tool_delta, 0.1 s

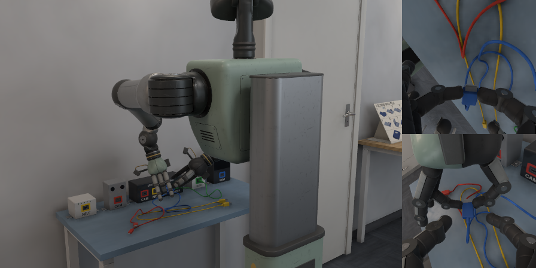R -108 525 1577, -78 57 -25, -11 26 96, 46, tips 0 -32 145, 23 103 129, 0 31 147, -23 102 129. L -147 557 1558, 29 93 -21, -10 25 96, 15, tips 0 19 129, 23 -78 145, 0 -14 131, -23 -78 145. Base. Camera 1423, 0 20 98, 100 1 0

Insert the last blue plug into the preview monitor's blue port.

R500498501500500500501t500499500i500500501m500500500r500500500 L501499500500500500485t500496498i500500500m500508496r500500500 B500500500
